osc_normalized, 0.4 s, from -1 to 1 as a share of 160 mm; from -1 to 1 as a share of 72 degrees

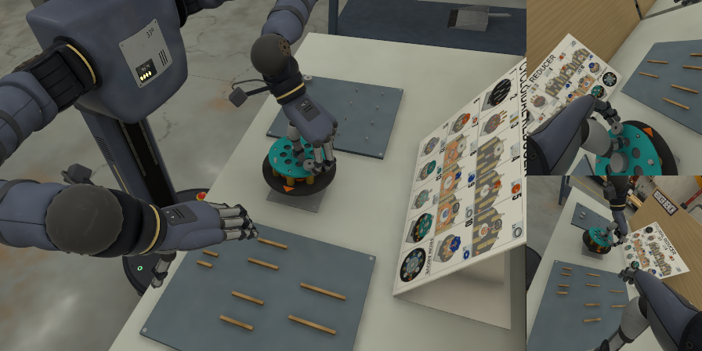R 539 -360 192, 0 0 -100, 34 94 0, 96, tips 15 -26 115, 21 119 115, 4 121 117, -12 121 113, -28 117 92. L 564 -58 117, -1 0 -100, -96 27 0, 26, tips 15 -26 125, 23 -67 126, 7 -68 126, -10 -40 64, -22 -40 58. Base. Camera 830 -571 707, -41 55 -73, 85 51 -9

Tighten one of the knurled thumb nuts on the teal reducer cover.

[0.000, 0.000, 0.000, 0.000, 0.000, 0.000, -1.00, 0.000, 0.000, 0.000, 0.000, 0.000, 0.000, 0.000, 0.000, 0.000, 0.000, 0.000, 0.000, 0.000, 0.000, 0.000, 0.006, -0.001, 0.003, -0.002, -0.008, 0.616, 0.60, 0.000, -0.031, 0.000, 0.000, 0.037, 0.000, 0.000, 0.031, 0.000, 0.000, 0.000, 0.000, 0.005, 0.001, 0.007, 0.000, 0.000, 0.000]
